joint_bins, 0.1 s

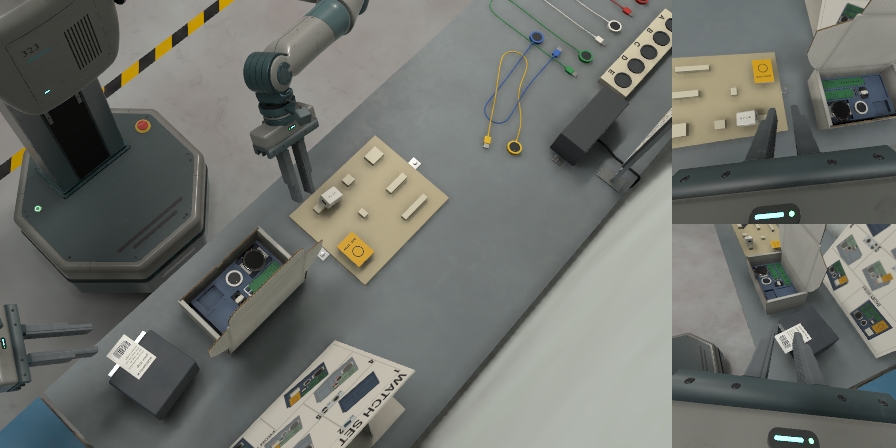R joints 42 52 -3 109 -83 96 -23, 584 -332 164, 34 66 -67, 89 -46 0, 30. L joints 80 44 -68 125 -119 88 78, 631 153 113, 56 -19 -81, -3 -98 21, 23. Torso joints 610. Base. Camera 1005 -297 1395, -20 32 -93, 72 69 8

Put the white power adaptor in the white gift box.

128 128 128 128 128 128 128 59 122 141 132 130 133 118 120 46 128 128 128 128
